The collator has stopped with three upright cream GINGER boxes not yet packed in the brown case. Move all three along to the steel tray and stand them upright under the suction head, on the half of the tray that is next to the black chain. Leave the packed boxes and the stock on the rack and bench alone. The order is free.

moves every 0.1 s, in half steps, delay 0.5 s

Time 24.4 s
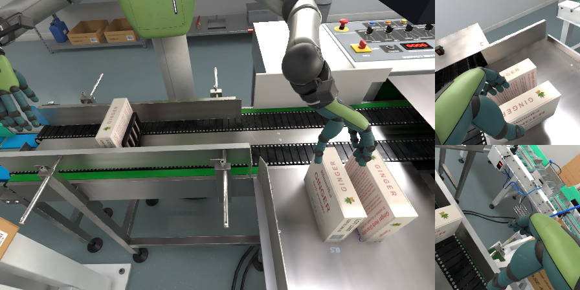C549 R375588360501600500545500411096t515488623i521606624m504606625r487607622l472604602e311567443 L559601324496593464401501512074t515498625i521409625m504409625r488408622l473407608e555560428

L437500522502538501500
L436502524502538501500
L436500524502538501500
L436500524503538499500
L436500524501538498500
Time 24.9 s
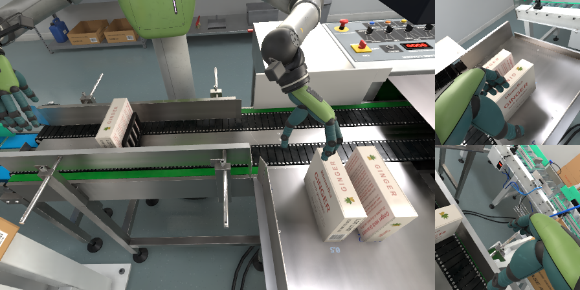C549 R375588360501600500545500411096t515488623i521606624m504606625r487607622l472604602e311567443 L542600331485594469411501545074t515498625i521409625m504409625r488408622l473407608e562561435

L436500524500538500500e506494506
L436500524502538501500
L437498522502538501500
L437500522501538498500
L436500524501538498500
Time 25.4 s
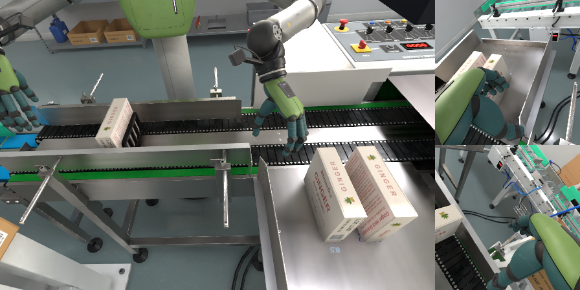C549 R375588360501600500545500411096t515488623i521606624m504606625r487607622l472604602e311567443 L524600337476595478432500574074t515498625i521409625m504409625r488408622l473407608e565561439

L436500524500538500500
L434500523500540500500
L434498523501540498500
L437498522501538498500
L437500522500536500500e487496483
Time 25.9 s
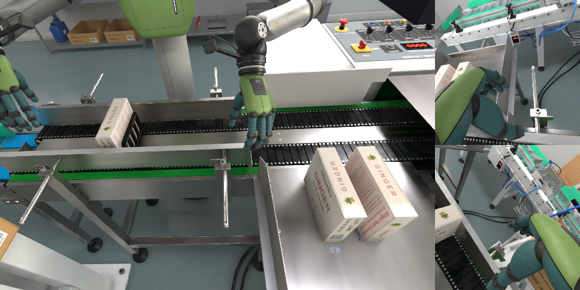C549 R375588360501600500545500411096t515488623i521606624m504606625r487607622l472604602e311567443 L508599343471595487459500591074t515498625i521409625m504409625r488408622l473407608e565561439

L436500524500536500500
L436498524501538498500
L434500523501538498500
L434500523500538500500
L434498523500538500500
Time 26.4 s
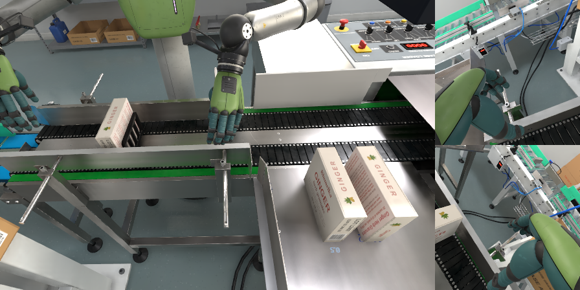C549 R375588360501600500545500411096t515488623i521606624m504606625r487607622l472604602e311567443 L489599350470596499498500600074t515498625i521409625m504409625r488408622l473407608e563562436

L434498523500538500500
L434500523498538499500
L434500523499538497500
L437498522501538498500e462498469
L434498523500538500500e460498469
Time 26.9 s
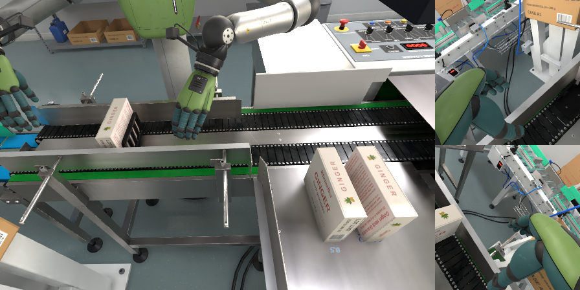C549 R375588360501600500545500411096t515488623i521606624m504606625r487607622l472604602e311567443 L471599357473596510533500594074t515498625i521409625m504409625r488408622l473407608e557562431

L434500523498536499500
L434500525498536499500
L434500523498538499500
L434500523500538500500
L434500525500538500500
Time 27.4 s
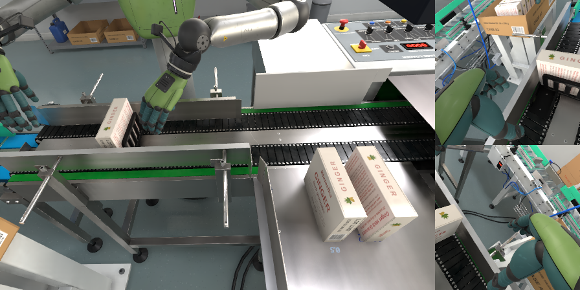C549 R375588360501600500545500411096t515488623i521606624m504606625r487607622l472604602e311567443 L453599364479596518565500576074t515498625i521409625m504409625r488408622l473407608e548563422

L434498525498538499500
L434498525498538499500
L436500524498536499500
L437500522498536499500e433494480
L444498520498532499500
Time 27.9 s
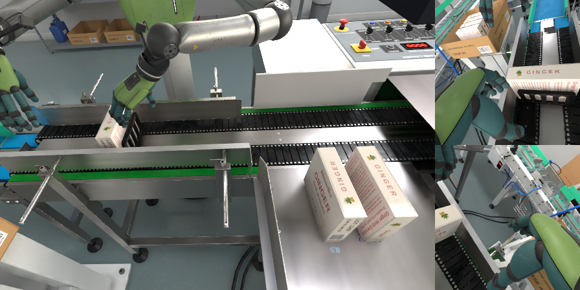C549 R375588360501600500545500411096t515488623i521606624m504606625r487607622l472604602e311567443 L435599370487597523587500549074t515498625i521409625m504409625r488408622l473407608e534564414

L453498517500526500500
L466500513500518500500
hold
L497500501500502500500
hold
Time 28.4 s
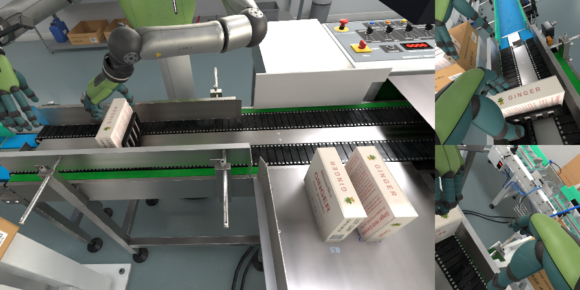C549 R375588360501600500545500411096t515488623i521606624m504606625r487607622l472604602e311567443 L418599377496597524599500516074t515498625i521409625m504409625r488408622l473407608e516564408

hold
L495520502t500497500i500505500m500505500r500505500l500504501
L493540502
L495554502t500496500i500505500m500505500r500505500l499504501
L495558502t500497500i501505500m500505500r500505500l499507501
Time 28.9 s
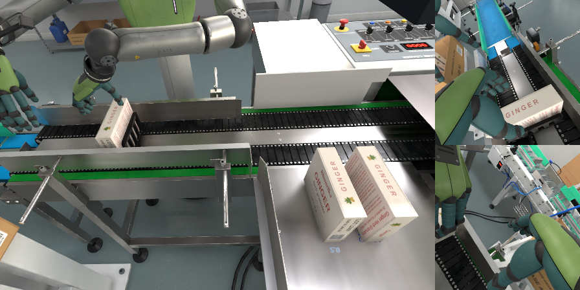C549 R375588360501600500545500411096t515488623i521606624m504606625r487607622l472604602e311567443 L411599379500597524600500501074t515498625i521409625m504409625r488408622l473407608e507564406

L496558505t500496500i501505500m500505500r500505500
L499548504i500505500m500505500r500505500l500505500e502518507
L501536503t500496500i500505500m500505500r500505500l500504500
L502526501t500496500i500505500m500505500r500505500l500504500
L500514500t500496500i500505500m500505500r500505500l500504500
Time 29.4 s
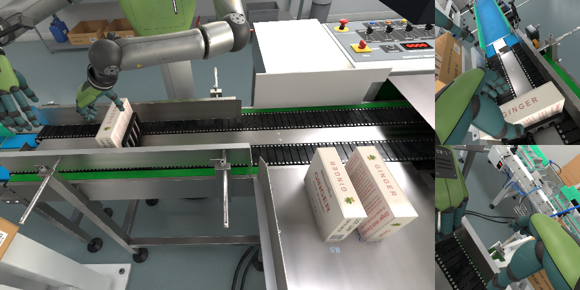C549 R375588360501600500545500410096t515488623i521606624m504606625r487607622l472604602e311567443 L410606380500597524600500501066t515495625i520414625m504414625r488413622l473411609e506567407

Lt500496500i500505500m500505500r500505500l500504500
Lt500496500i500505500m500505500r500505500l500504500
Lt500495500i500505500m500505500r500505500l500504500
Lt500495500i500502500m500505500r500505500l500504500
Lt500493499i500502499m500501499r500505500l500505500
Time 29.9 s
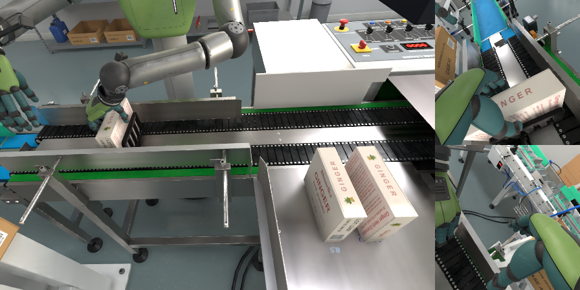C549 R375588360501600500545500411096t515488623i521606624m504606625r487607622l472604602e311567443 L409617381500597524600500501054t515490625i521421625m504421625r488420622l472419609e505573409

Lt501486498i500505499m500502499r500502500
Lt501479496i500508498m500503498r500503499
Lt501481497m500504499
Lt500480496i499511498m500506498
L500496500l500502500
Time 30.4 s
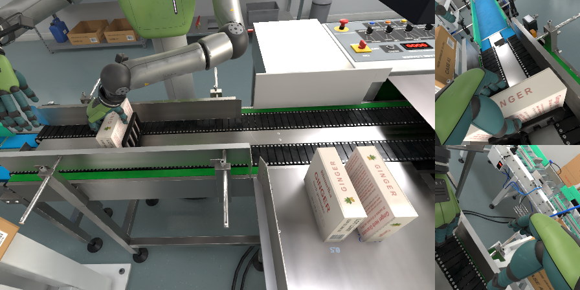C549 R375588360501600500545500411096t515488623i521606624m504606625r487607622l472604602e311567443 L409618381500597524600500501043t515486625i521428625m504428626r488428622l472426609e505573409

L500478500m500506499
L500456500
L498430499
L500410500
L500396500e504446484
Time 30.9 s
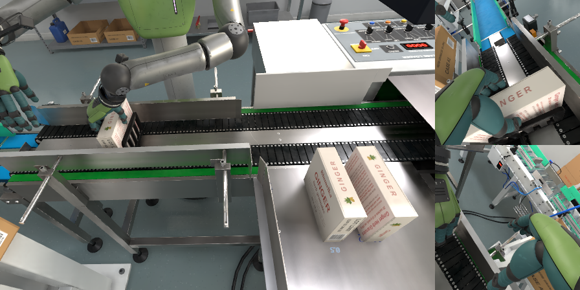C549 R375588360501600500545500411096t515488623i521606624m504606625r487607622l472604602e311567443 L409618381500597524600500501041t516483624i521428625m504428625r487429622l472429609e505573409

L502392501500498500500e504440484
L509394499500494500500e510442489
L518402498500488500500e522448493
L536436496500476500500
L549472494502466501500t499480496
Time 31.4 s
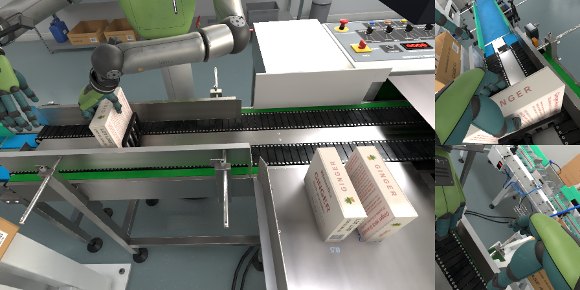C549 R375588360501600500545500411096t515488623i521606624m504606625r487607622l472604602e311567443 L409607381500597524600500501040t516483624i520428625m504428625r487429622l472430610e506567407

L556494493502462501500
L554498492502464501500
L553500494500464500500
L553500494500464500500
L555502494500462500500
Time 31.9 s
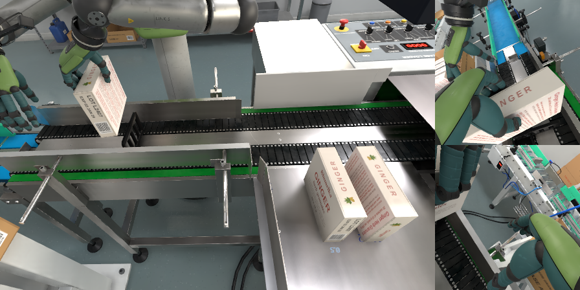C549 R375588360501600500545500411096t515488623i521606624m504606625r487607622l472604602e311567443 L413579380497597524599500512040t516483624i520428625m504428625r487429622l472430610e512553405

L553500494500462500500t498480496e559488525
L553500494501464498500
L553498494500464500500
L553500494500464500500
L555500494502462501500
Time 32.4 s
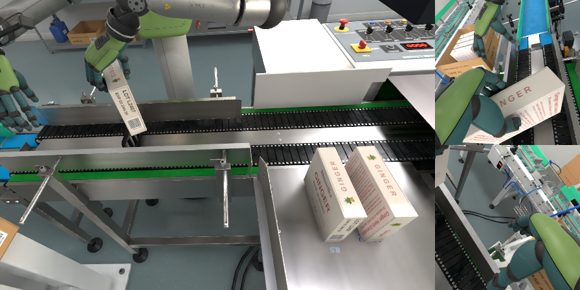C549 R375588360501600500545500411096t515488623i521606624m504606625r487607622l472604602e311567443 L428579378489597522589500545040t516483624i520428625m504428625r487429622l472430610e530553410

L553502494502462501500
L553500494500462500500
L553500496501464498500
L553500496501464498500
L553500494500464500500
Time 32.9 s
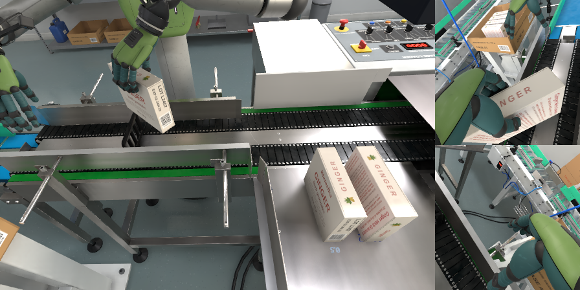C549 R375588360501600500545500411096t515488623i521606624m504606625r487607622l472604602e311567443 L441579376482597517570500571040t515483624i520428625m504428625r487429622l472430610e545551418

L553500494500464500500e529490525
L553500494500462500500
L553500494500462500500
L553500494500462500500
L553500494501462498500
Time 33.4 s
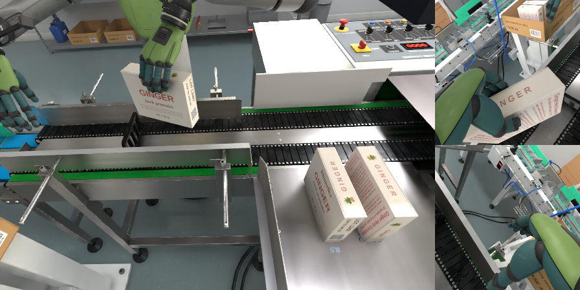C549 R375588360501600500545500411096t515488623i521606624m504606625r487607622l472604602e311567443 L457579374477597510538500593040t515483624i520428625m504428625r487429622l472430610e555551426

L553500496501464498500
L553500494500464500500
L553500494500462500500
L551498495500464500500
L551498495500464500500e509492512
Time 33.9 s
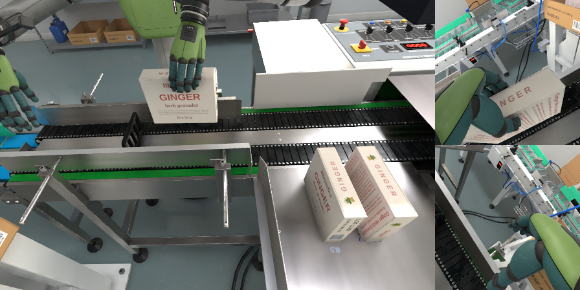C549 R375588360501600500545500411096t515488623i521606624m504606625r487607622l472604602e311567443 L472580372474597501503500600040t515484624i520428625m504428625r487429622l472430610e562550432

L551500493500462500500e507492509
L551500493501462498500e506494506
L551500495501462498500
L551500495500464500500
L551500493500464500500
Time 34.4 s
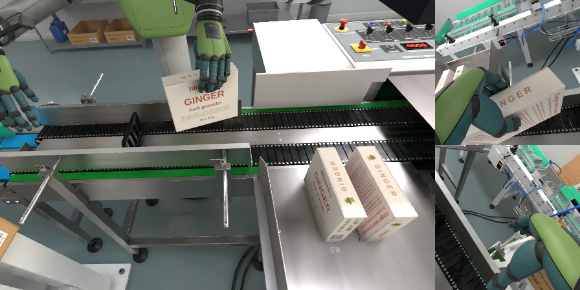C549 R375588360501600500545500411096t515488623i521606624m504606625r487607622l472604602e311567443 L486580371476597492469500595040t515483624i520428625m504428625r487429622l472430610e566549437

L553500494500462500500
L551500493500462500500t497480496i501510498
L551500493501462498500
L551500493501462498500
L551500493498464499500e502494501
